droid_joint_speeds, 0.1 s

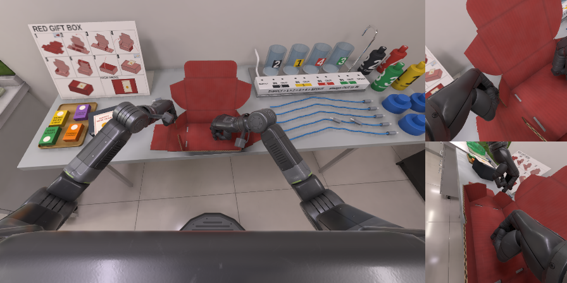R joints 21 15 -29 97 51 -65 -27, 438 -13 875, 2 23 -97, 52 83 21, 0, tips 21 44 80, 18 46 124, 6 44 75, -10 40 66, -22 39 60. L joints 23 35 -33 107 30 -57 33, 498 152 916, 14 -25 -96, -97 18 -19, 0, tips 21 -44 80, 17 -47 124, 7 -44 74, -10 -40 66, -22 -39 60. Torso joints 378. Base. Head 0 58. Camera 58 1 1456, 53 0 -85, 0 -100 0

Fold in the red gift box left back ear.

[0.00, 0.00, 0.00, 0.00, 0.00, 0.00, 0.00, 1.00, 0.000, 0.000, 0.000, 0.000, -0.027, -0.007, 0.000, 0.000, 0.000, 0.000, 0.000, 0.000, 0.000, 0.000, 0.000, 0.14, -0.29, -0.23, 0.09, -0.53, -0.34, 0.26, 1.00, 0.000, 0.000, 0.000, 0.000, 0.000, 0.000, 0.000, 0.000, 0.000, 0.000, 0.000, 0.000, 0.000, 0.000, 0.000, 0.001, 0.000, 0.000, 0.00, 0.00, 0.00]
